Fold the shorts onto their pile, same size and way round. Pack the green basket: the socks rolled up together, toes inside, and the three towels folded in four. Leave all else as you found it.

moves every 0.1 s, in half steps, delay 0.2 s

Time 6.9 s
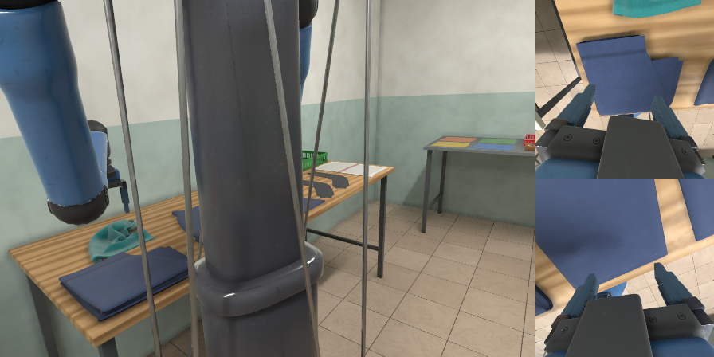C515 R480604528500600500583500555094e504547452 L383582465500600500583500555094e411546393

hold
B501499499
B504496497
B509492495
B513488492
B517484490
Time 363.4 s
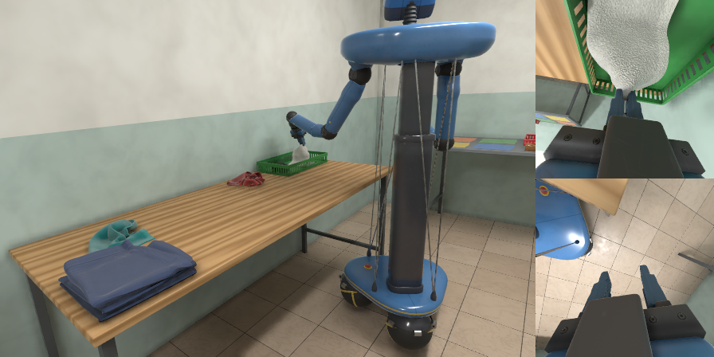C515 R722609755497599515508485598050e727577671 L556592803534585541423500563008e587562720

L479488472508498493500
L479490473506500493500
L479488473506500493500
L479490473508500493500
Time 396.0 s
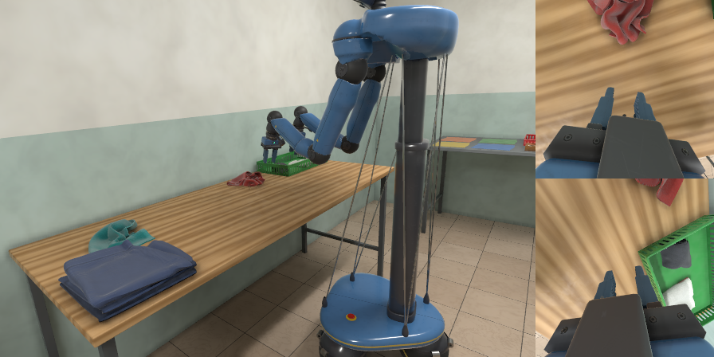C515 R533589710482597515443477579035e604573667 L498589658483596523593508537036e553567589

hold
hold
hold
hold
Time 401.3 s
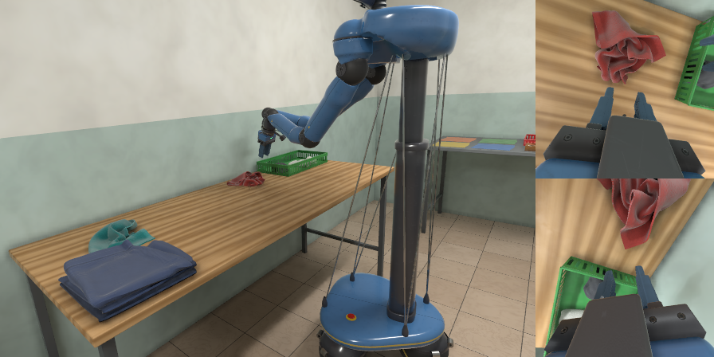C515 R490589733487599503401487505036e565541690 L490585691474593526556493582032e546553610

R475482496497488497500 L504482511507476502500
R480484499497492499500 L503484509504482500500
R489488498499494498500 L502490506503488501500
R493492498499496498500 L502494506503492501497
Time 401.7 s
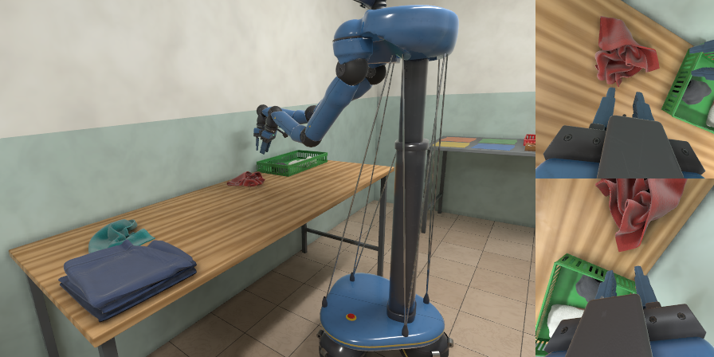C515 R485586732489599500401489498033e561534692 L491582693468591526542489590032e547552611

L501496502500496500497
L500498500500498500497
L500500500500500500497
hold
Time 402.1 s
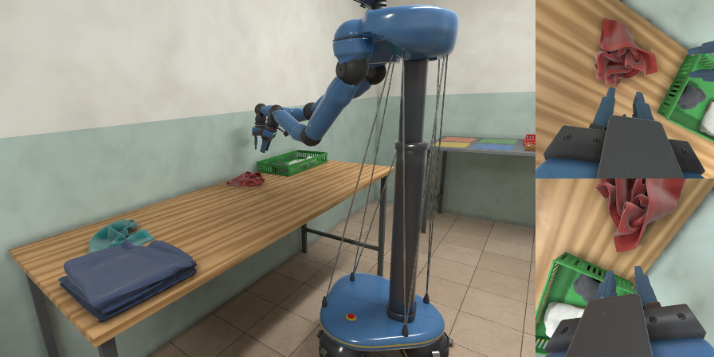C515 R483585732490599499401490495033e559530693 L491580694466591525537488592030e548551612

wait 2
R500502500 L502502499
R500512500e500514500 L502512499e501514497
R500526500e500530500 L500526500e500530500
R500540500e500542500 L499538498e500542500
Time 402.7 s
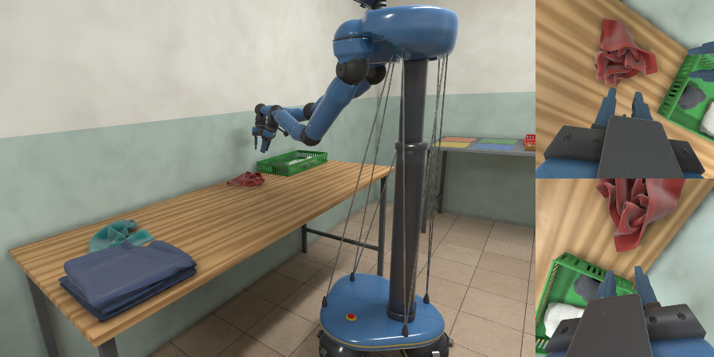C515 R483585732490599499401490496033e559530693 L491581694466591526537488592029e548551612

R500548500e500544500 L500548500e501546497
R500552500e502544499 L500554500e503546497
R500548500e500542500 L500550500e501544497
R500542500e500542500 L500542500e500542500
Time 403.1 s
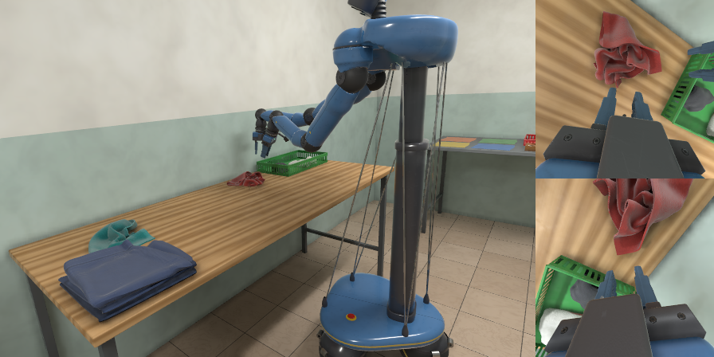C515 R483595732490599499401490496033e559541693 L491591694467591526537488592029e548562612

R500540500e500544500 L500540500e500542500
R500540500e500544500 L500540500e500544500
R500542500e502544499 L500542500e501544497
R500540500e502544499 L500540500e502542499
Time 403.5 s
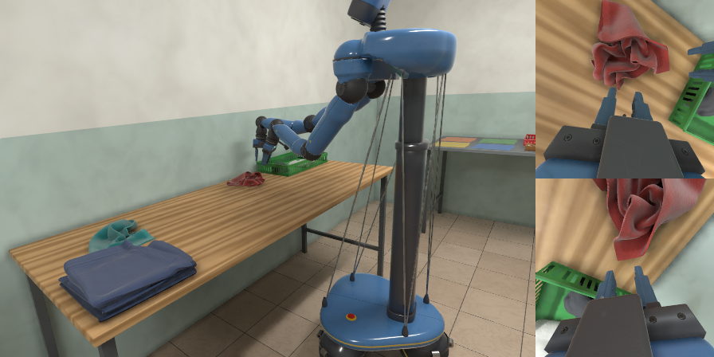C515 R483605732490599500401490496033e559550693 L491601694466591526537488592029e548572612

R502540499e502544499 L502540499e502542499
R502538499e500542500 L502538499e500542500
R500530500e500540500 L502530499e500540500
R500516500e500528500 L500516500e498526501
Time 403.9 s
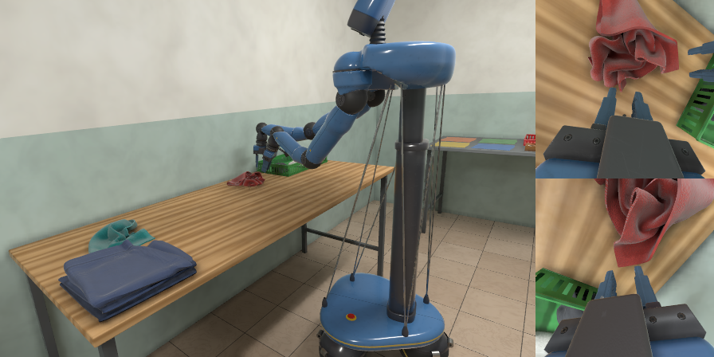C515 R483613732490599500401490496033e559557693 L491609694466591526537488592029e548579612

hold
hold
hold
hold
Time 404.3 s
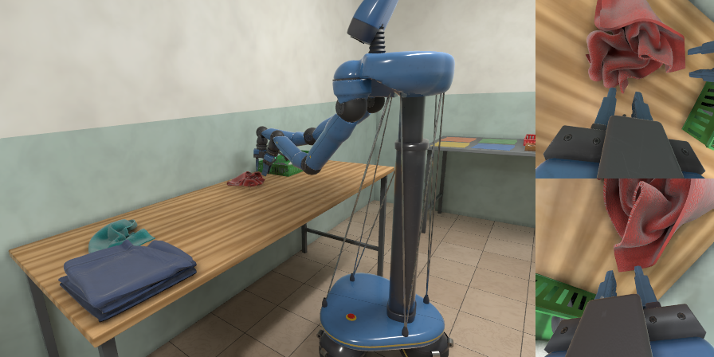C515 R483618733490599500401490496033e559563693 L491614694466591526538488592029e548585612

hold
R500504500 L500504500
R499508498 L500506500500500500503
R497512499 L497510499
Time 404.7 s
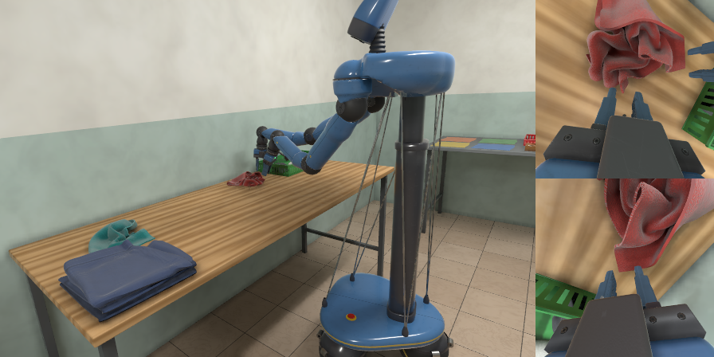C515 R483618732490599500401490496033e559563693 L491614694466591526538488592029e548584612

R497514499 L497514499
R500516500 L496518501
R500520500 L495520504
R500522500 L495518504
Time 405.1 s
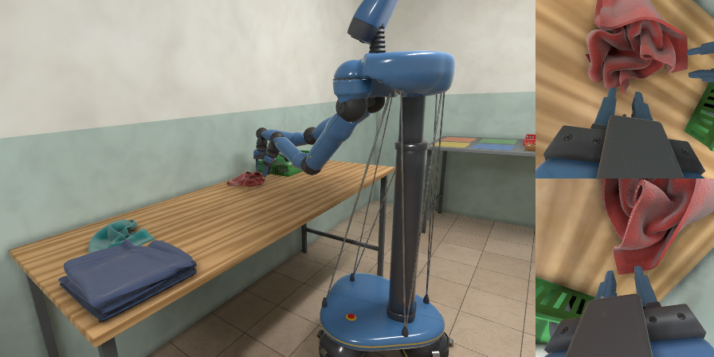C515 R483621732490599499401490496033e558563693 L490616694466591526538488592032e548585612

R500520500 L495518504
R500518500 L494520502
R500516500 L494520502
R500514500 L495516504
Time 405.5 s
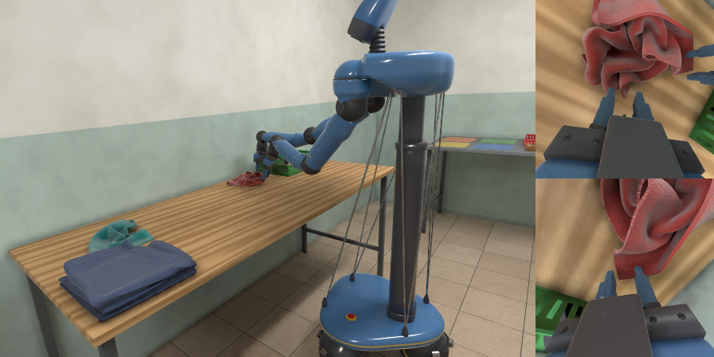C515 R483625732490599499401490496033e558562693 L489621695467591526538488592032e547585612

R502512499 L495512504
R502508499 L495508504
R502506499 L497504503
hold
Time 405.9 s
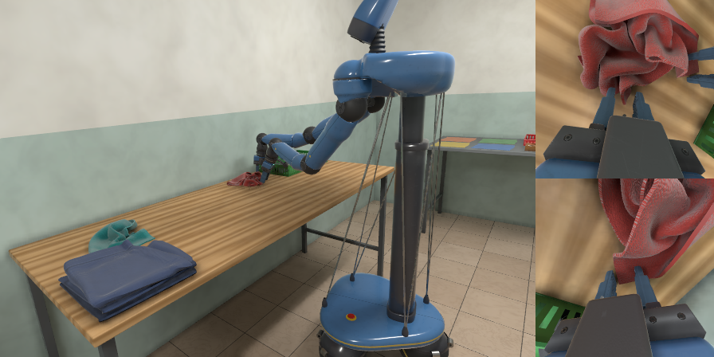C515 R483628732490599500401490496033e558562693 L488624696467591526538488592032e547584612

R500506500500498500500
hold
L500502500
hold
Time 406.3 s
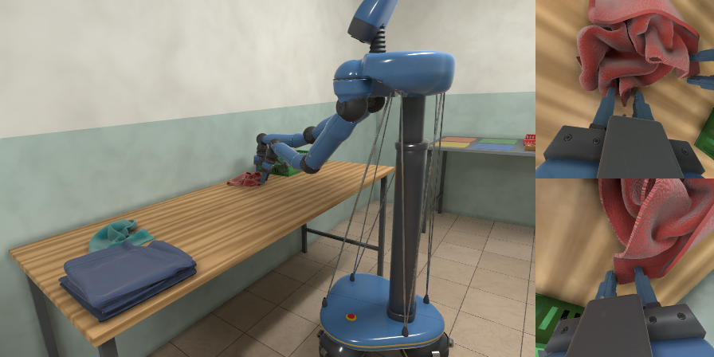C515 R483628732490599500401490495033e558562693 L488624696466591526538488592032e547584612

hold
hold
L498502501
hold
L499500503
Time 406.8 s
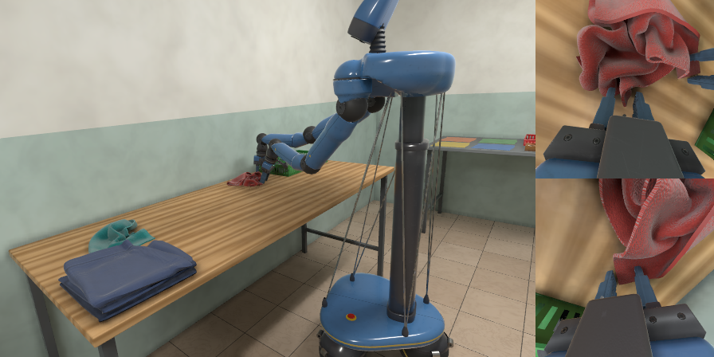C515 R483628732490599500401490495033e558562693 L488625696466591526538488592032e547584612

hold
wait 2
R497506499500500500493 L498500501500500500494
R496506500500500500486 L497500499500500500487
R494506500
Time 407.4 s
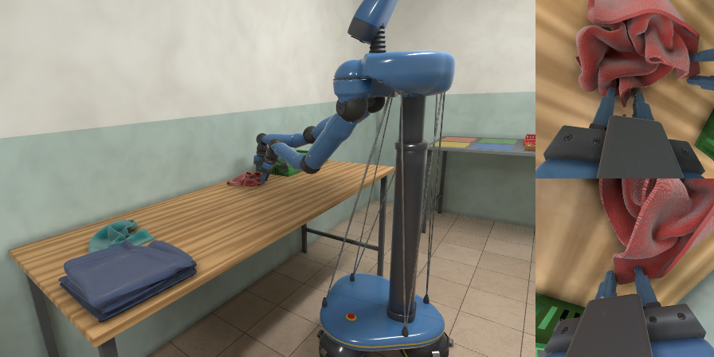C515 R483628732490599500401490495033e558561693 L488625696466591526538488592032e547584612

R493506498501500502480 L498500501500500500481
R491506499 L496500501
R496506500500500500493 L496498501500500500493
R497506497500500500493 L497498499500500500493
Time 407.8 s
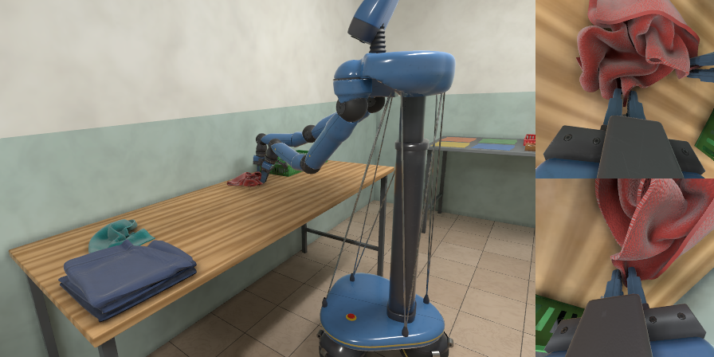C515 R482628732489599500401489495013e557560693 L487625696466591526538488592013e547584612

R497506499
R495506498 L498500501
R495506498 L496498501
R497506499499500498490
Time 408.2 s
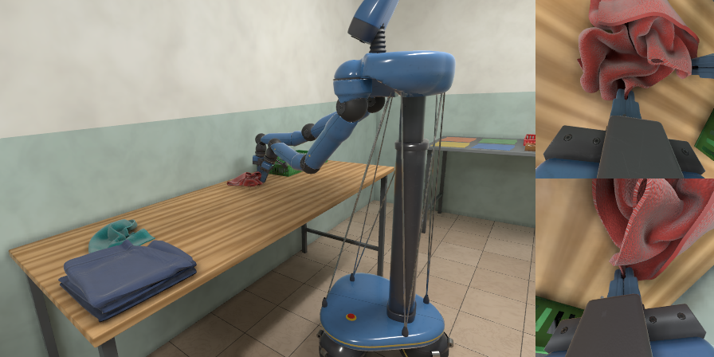C515 R481628732489599500401489495006e556558693 L487624696466591526538488592004e546584612

hold
hold
hold
hold
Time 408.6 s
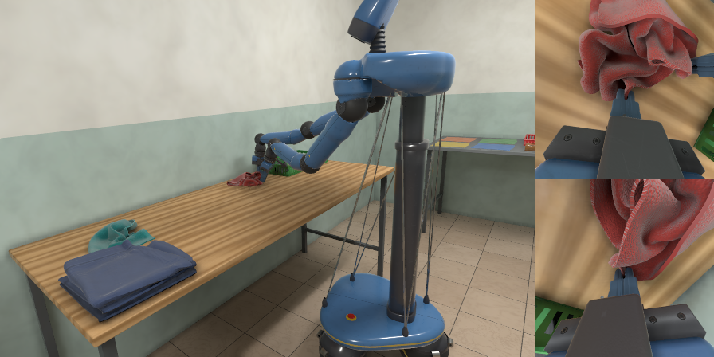C515 R480628732489599500401489495004e555555694 L487624696466591526538488592004e546583613

R499500498e500494500 L500496500e500494500
R499490498e500484500 L500484500e500484500
R499476498e500472500 L500472500e500472500
R502462499e502466499 L500462500e500464500
R502452499e504468499 L502452499e500458500
R502450499e504468499 L502450499e500458500
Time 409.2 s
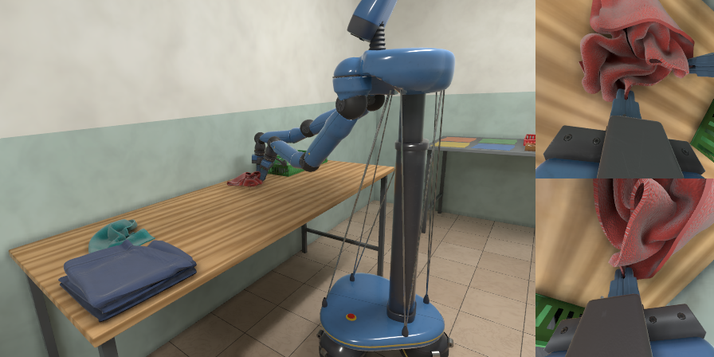C515 R480624732490599500401490495004e555550694 L486620696466591526538488592004e546578613

R502454499e502464499 L500456500e500460500
R500460500e500460500 L500462500e500460500
R500460500e500460500 L500462500e500460500
R500458500e500460500 L500458500e500460500
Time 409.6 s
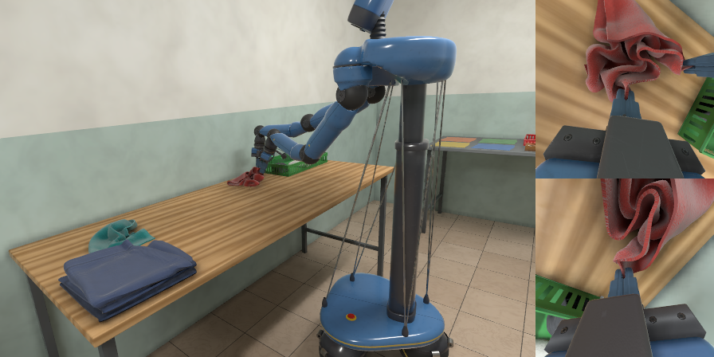C515 R480614732490599500401490495004e555542694 L487609696466591526538488592004e546569613

R502460499e500460500 L500460500e500460500
R501460497e500460500 L502460499e500460500
R499458498e500460500 L501458497e499460498
R500462500e500458500 L499462498e499462498
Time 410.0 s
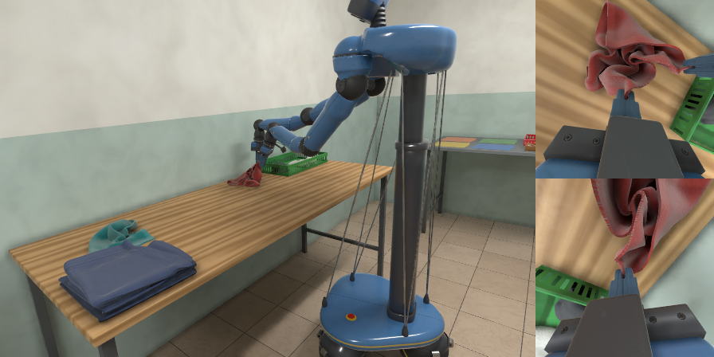C515 R480605732490599500401490495004e555533694 L486600696466591526538488592004e546560613

R500462500e501460502 L500464500e500462500
R500460500e501462502 L500460500e500462500
R502460499e500464500 L500460500e500462500
R502462499e500460500 L500462500e500462500
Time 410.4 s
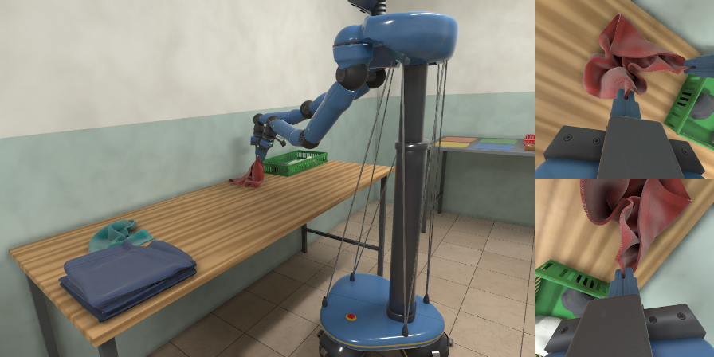C515 R480597732490599500401490495004e555524694 L487592696466591526538488592004e546551613

R502462499e500458500 L502464499e500462500
R500460500e500460500 L502460499e500460500
R500460500e500460500 L500460500e500462500
R500466500e500460500 L500464500e500462500
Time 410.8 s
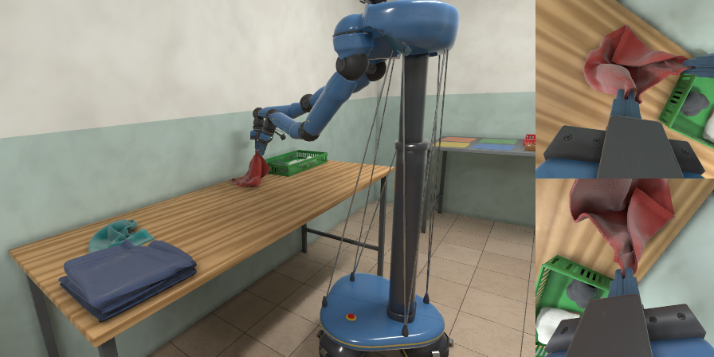C515 R480588732490599500401490495004e555516694 L487583696466591526538488592004e546543613

R502476499e497454503 L500476500e501464497
R502486499e499470503 L500488500e501478497
hold
hold
